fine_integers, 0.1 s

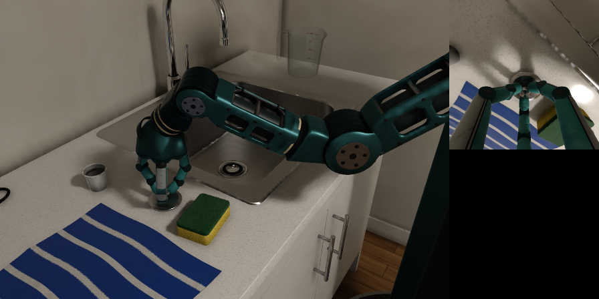R 392 -521 937, 5 -8 -100, -18 98 -9, 16, tips 0 -14 152, 14 8 152, -16 9 152. Camera 796 -51 1420, -66 -51 -54, -59 80 -3
39158,-52067,93709,-2848,30811,-1381,1624,0,-1428,15164,1439,831,15209,-1590,918,15233

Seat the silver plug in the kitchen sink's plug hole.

39160,-52070,93720,-2850,30809,-1388,124,0,-1020,14958,863,502,14894,-915,532,14901
